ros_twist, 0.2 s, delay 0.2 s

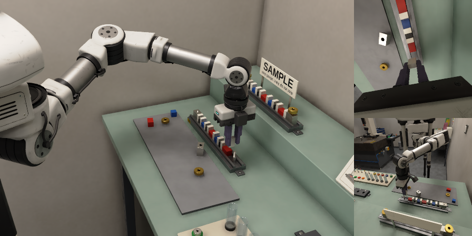R 782 -157 90, 1 -1 -100, 94 -35 1, 19. Base. Camera 5 -752 751, 58 63 -52, 74 -67 1

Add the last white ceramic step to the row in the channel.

twist: {linear: {x: -0.001, y: 0.002, z: -0.002}, angular: {x: 0.00, y: 0.00, z: 0.00}}
gripper: {position: 0.011}
cmd_vel: {linear: {x: 0.000, y: 0.000}, angular: {z: 0.00}}
